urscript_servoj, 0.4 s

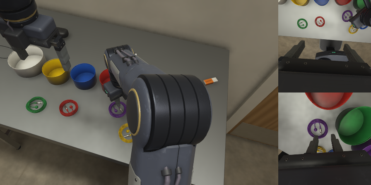R joints -32 50 -8 83 -15 57 -15, 502 0 64, 2 -1 -100, 77 -64 2, 35. L joints -21 12 2 83 -19 93 23, 413 169 314, 0 0 -100, 0 -100 0, 110. Torso joints 512. Camera 151 -139 679, 54 13 -83, 28 -96 4
servoj([-0.5587, 0.8709, -0.1446, 1.4410, -0.2630, 0.9976, -0.2578]) # right
rq_move(174) # right
servoj([-0.3677, 0.2057, 0.0318, 1.4548, -0.3281, 1.6195, 0.4069]) # left
rq_move(0) # left
set_torso([0.512])

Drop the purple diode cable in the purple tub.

servoj([-0.5528, 0.8862, -0.1454, 1.4491, -0.2656, 0.9735, -0.2564]) # right
